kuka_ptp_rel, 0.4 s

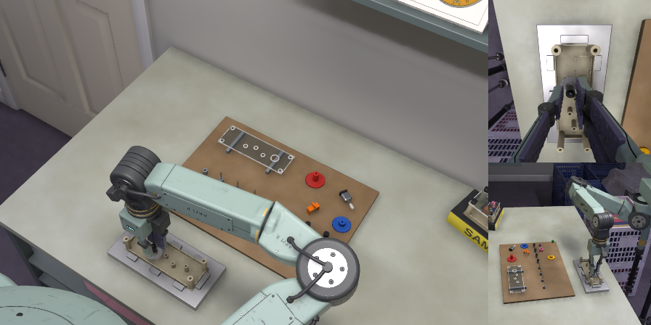R joints 21 106 -79 126 -71 89 8, 491 264 66, 0 1 -100, 99 14 0, 17. Torso joints 600. Base. Camera 148 -277 1148, 46 40 -80, 66 -75 1

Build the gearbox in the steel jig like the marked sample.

PTP_REL {A1 0.13, A2 1.15, A3 2.29, A4 -2.00, A5 2.24, A6 1.77, A7 -1.34}
GRIP(15.5)
